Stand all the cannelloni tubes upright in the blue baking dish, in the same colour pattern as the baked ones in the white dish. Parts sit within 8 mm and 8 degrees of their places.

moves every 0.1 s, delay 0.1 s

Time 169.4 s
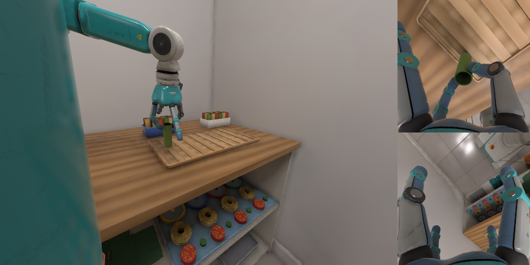C517 R603470246499600500437499578126t500427623i572500623m500572623r428500623e589412175 L478524349487597521586500552024t500518623i593500612m500481623r405500610e414454335 E550517

L477467532500513500500
L471480542500516500500
L468492546500518500500i503500497e480502483
L467497548500520500500
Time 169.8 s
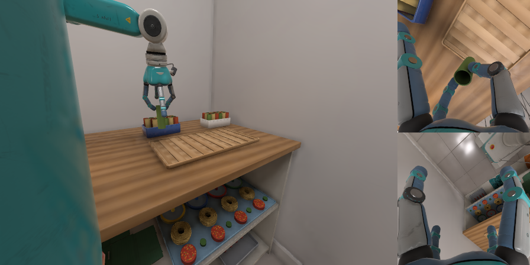C517 R603470246499600501437499578126t500427623i572500623m500572623r428500623e589412175 L466515366493597522595500531024t500518623i591500613m500481623r405500610e404453327 E550517

L467497549501520500500
L466498548501519501500
L467497548501519501500
L470497545501518500500
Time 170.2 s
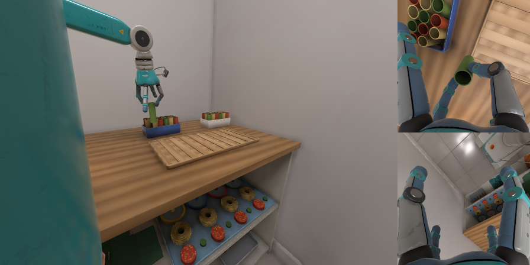C517 R603470246499600501437499578126t500427623i572500623m500572623r428500623e589412175 L452514388500597524600500502024t500518623i591500613m500481623r405500610e401453324 E550517

L473497539501516500500
L480497529501512500500
L487498518500508500500
L494499508500504501500
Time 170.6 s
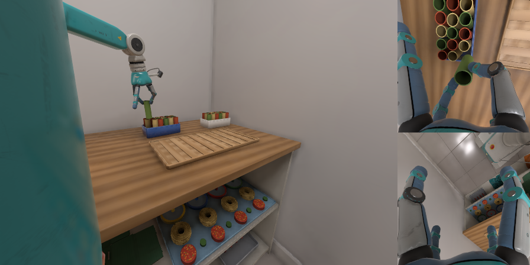C517 R603470246499600501437499578126t500427623i572500623m500572623r428500623e589412175 L443514401505597523599499484024t500518623i591500613m500481623r405500610e404454327 E550517

L498499502
L500498499501500500500
L500498499
L499500500t500498500m500504499
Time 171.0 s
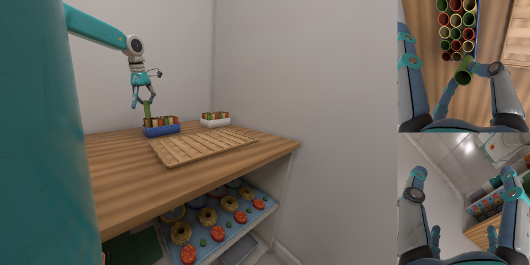C517 R603470246499600501437499578126t500427623i572500623m500572623r428500623e589412175 L443514402504597524599500483024t500518623i591500613m500481623r405500610e404454327 E550517

L500507501501500501500t500496499i502500498m500506498r502500502
L501515501501500502500t500495498i501500499m500507497r504500503
L501518501501500502500i499500500r505500504
L501518503t500495498
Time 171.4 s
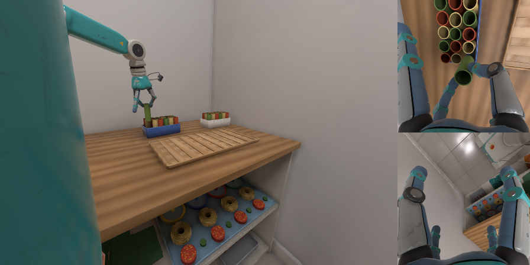C517 R603470246499600500437499578126t500427623i572500623m500572623r428500623e589412175 L443519402502597525598502483022t500517623i589500615m500482623r409500613e405454328 E550517

L500516503r505500503
L500514501i502500498r504500503
L500513500r504500503
L500515499i503500498r504500503
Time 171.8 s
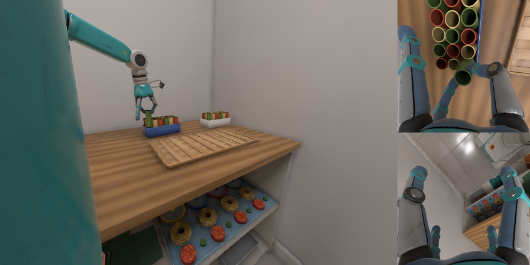C517 R603470246499600500437499578126t500427623i572500623m500572623r428500623e589412175 L443526403502597525598503483022t500517623i585500617m500482623r413500616e407455330 E550517

L500516499r502500501
L500515499
L499514499
L500512499m500506498r502500501
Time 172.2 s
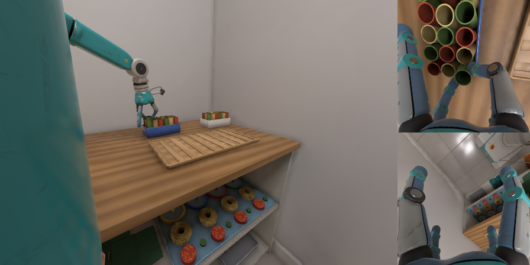C517 R603470246499600500437499578126t500427623i572500623m500572623r428500623e589412175 L443534403502597526598503483022t500517623i588500615m500482623r415500617e408456331 E550517

L500509500
L499507499t500497499m500505499r501500501
L499503499t500499499m500502499r499500500
Lt500501500m500499500r499500499
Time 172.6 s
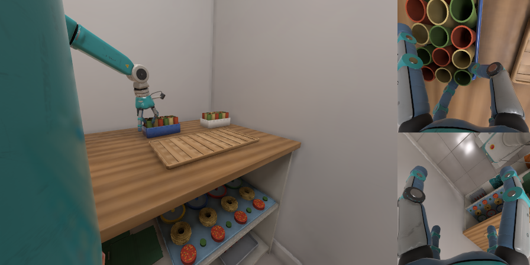C517 R603470246499600501437499578126t500427623i572500623m500572623r428500623e589412175 L443537403502597526598503483022t500517623i589500615m500482623r416500618e409456332 E550517

Lt500503500m500498500r499500499
L500500500t500504500m500497500
Lm500497500
Lt500503500i502500498r496500498
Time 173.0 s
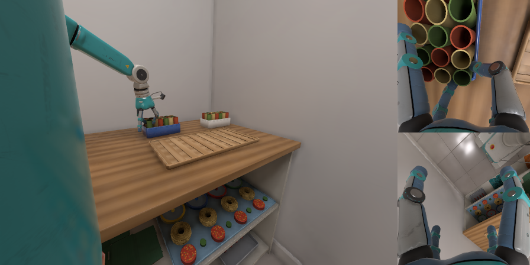C517 R603470246499600500437499578126t500427623i572500623m500572623r428500623e589412175 L443537403502597526598503483029t500521623i589500615m500479623r415500617e409456332 E550517

Li505500496m500498500r493500495
Li504500497r492500494
Lm500499500r496500496
Li504500497r493500494
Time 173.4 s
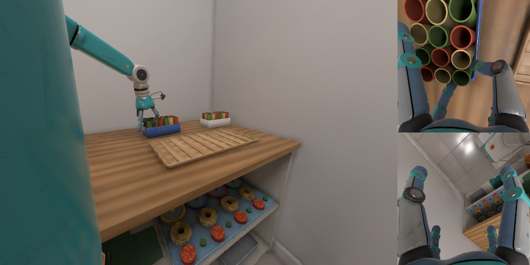C517 R603470246499600500437499578126t500427623i572500623m500572623r428500623e589412175 L444537403502597526598503483032t500523623i592500613m500477623r410500614e409456332 E550517

Li504500497
hold
L499497499i503500497r497500497
L499489499r498500498
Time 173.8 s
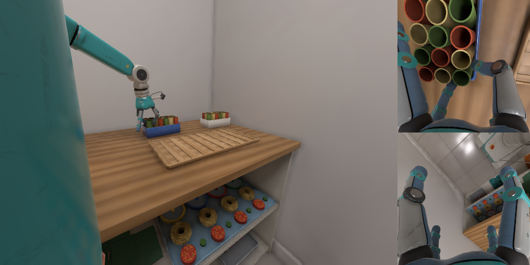C517 R603470246499600500437499578126t500427623i572500623m500572623r428500623e589412175 L443537403502597526598503483032t500523623i595500610m500477623r405500610e409456332 E550517

L500479500t500505500m500495500
L500463499499500500500t500513500m500487500r497500497
L500451495497500500500t500520500m500479500
L503448483490500501500t500525500m500474500
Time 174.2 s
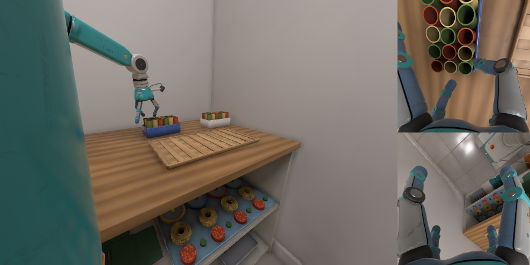C517 R603470246499600500437499578126t500427623i572500623m500572623r428500623e589412175 L444523402502597524598502483054t500534623i596500608m500467623r406500610e406454329 E550517

L505453473483500502500t500527500m500472500r498500498
L506465475483501501500t500528500m500471500
L504478483488501501500t500523499m500476499
L502489491493500501500t500513499
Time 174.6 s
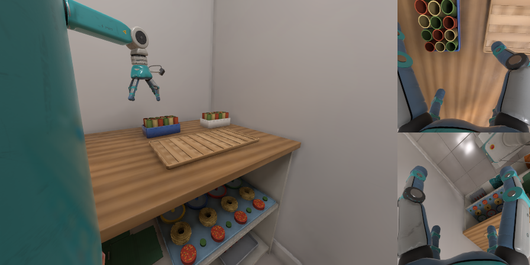C517 R603470246499600500437499578126t500427623i572500623m500572623r428500623e589412175 L446507392500600502598500482121t500568624i596500608m500434624r406500611e407453329 E550517

hold
L500499499
hold
hold
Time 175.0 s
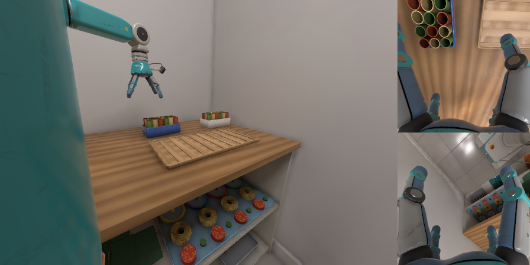C517 R603470246499600500437499578126t500427623i572500623m500572623r428500623e589412175 L446507391500600500598500482126t500573623i596500608m500427623r406500611e408453330 E550517

hold
hold
L498499499
hold
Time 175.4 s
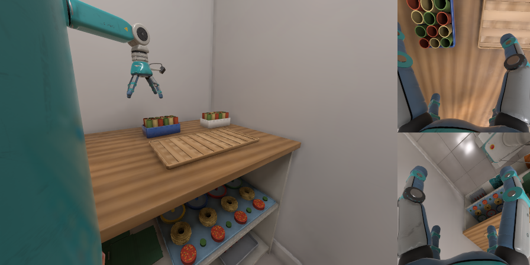C517 R603470246499600500437499578126t500427623i572500623m500572623r428500623e589412175 L446507391500600500598500482126t500573623i596500608m500427623r406500611e407453330 E550517

L499499500
L500499500
hold
hold
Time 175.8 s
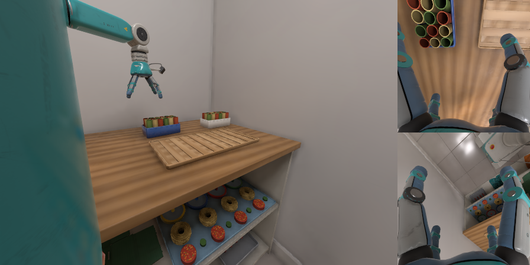C517 R603470246499600500437499578126t500427623i572500623m500572623r428500623e589412175 L446507391500600500598500482126t500573623i596500608m500427623r406500611e407453330 E550517

hold
hold
hold
hold
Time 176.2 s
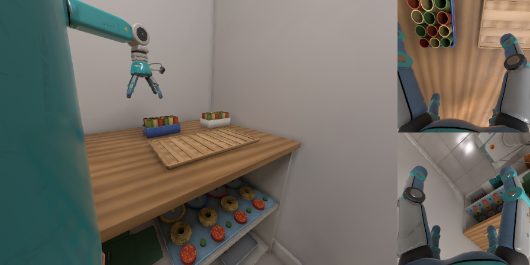C517 R603470246499600500437499578126t500427623i572500623m500572623r428500623e589412175 L446507391500600500598500482126t500573623i596500608m500427623r406500611e407453330 E550517

hold
hold
hold
hold
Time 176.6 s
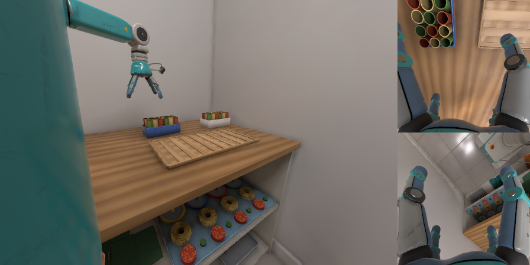C517 R603470246499600500437499578126t500427623i572500623m500572623r428500623e589412175 L446507391500600500598500482126t500573623i596500608m500427623r406500611e407453330 E550517

hold
hold
hold
hold
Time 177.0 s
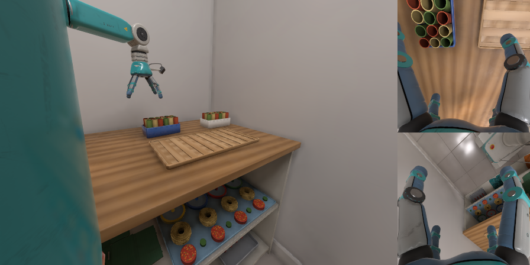C517 R603470246499600500437499578126t500427623i572500623m500572623r428500623e589412175 L446507391500600500598500482126t500573623i596500608m500427623r406500611e407453330 E550517

done
